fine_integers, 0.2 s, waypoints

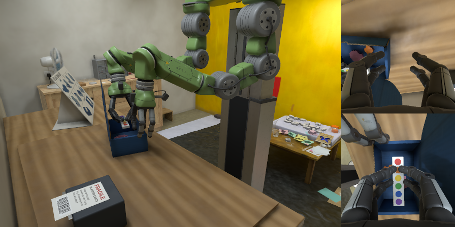R 543 -15 123, 5 37 -93, 99 -14 0, 2, tips 18 -10 144, 18 8 143, -18 19 146, -18 -19 146. L 516 117 121, 13 -1 -99, 9 100 0, 60, tips 18 38 147, 18 -38 147, -18 -38 147, -18 37 146. Base. Camera 753 807 442, -43 -84 -34, -89 46 -2
54305,-1472,12310,-21567,-18743,-4164,202,1839,-990,14377,1842,812,14295,-1842,1949,14621,-1842,-1945,14624,51552,11707,12105,1426,30048,-83,5985,1829,3817,14698,1842,-3768,14695,-1842,-3791,14663,-1842,3742,14632,0,0,0

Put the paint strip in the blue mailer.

54334,-1514,10738,-21571,-18744,-4160,0,1839,-550,14207,1842,193,13936,-1842,109,13948,-1842,-105,13950,51577,11709,12093,1427,30048,-75,5996,1829,3802,14698,1842,-3867,14696,-1842,-3800,14656,-1842,3761,14634,0,-3,0
